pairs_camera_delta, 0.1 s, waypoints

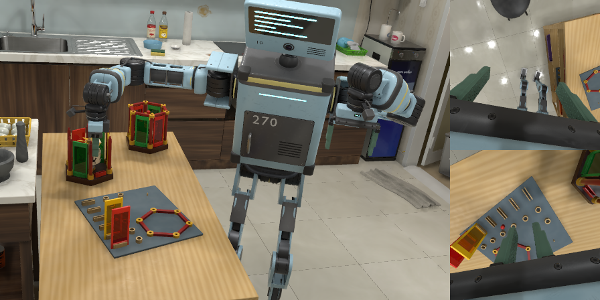R -450 3 1826, -11 91 41, -17 -42 89, 26. L 356 -7 1508, -11 91 40, -98 -16 9, 110. Base. Camera 1025, 11 -91 -41

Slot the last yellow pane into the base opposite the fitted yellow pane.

R: position x=+14 y=+14 z=-22 rotation rx=+0.4 ry=-3.1 rz=-1.4 | L: position x=+0 y=+0 z=+0 rotation rx=+0.1 ry=+0.0 rz=+0.1 | base forward=+0 left=+0 turn_left=+0.0
